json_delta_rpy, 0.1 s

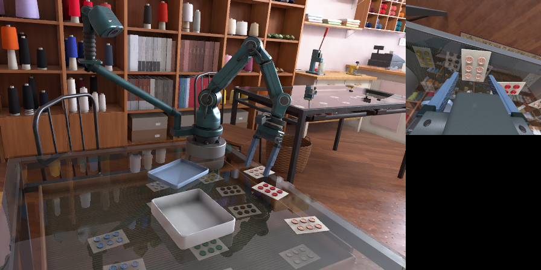R 220 72 20, 5 -32 -95, 98 18 0, 71. Camera 936 -536 426, -83 46 -32, 46 88 8

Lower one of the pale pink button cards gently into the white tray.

{}
